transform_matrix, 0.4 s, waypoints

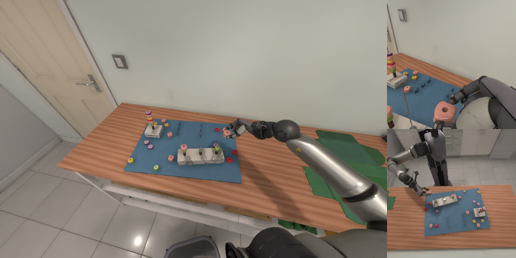R 451 -243 237, 15 70 -69, 98 -22 -1, 12, tips 13 22 104, 13 57 105, 5 36 54, -8 34 49. Base. Camera 128 -21 635, 68 -16 -71, -23 -97 0
matrix: 0.156 0.976 0.152 0.451 0.676 -0.218 0.704 -0.243 0.720 -0.007 -0.694 0.237; gripper: 0.012; thumb: 0.013 0.022 0.104; index: 0.013 0.057 0.105; middle: 0.005 0.036 0.054; ring: -0.008 0.034 0.049
base: 0.000 0.000 0.000

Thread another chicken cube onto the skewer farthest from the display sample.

matrix: 0.135 0.982 0.134 0.481 0.679 -0.190 0.709 -0.230 0.722 -0.005 -0.692 0.251; gripper: 0.000; thumb: 0.014 0.035 0.100; index: 0.015 0.043 0.101; middle: 0.005 0.037 0.053; ring: -0.008 0.035 0.048
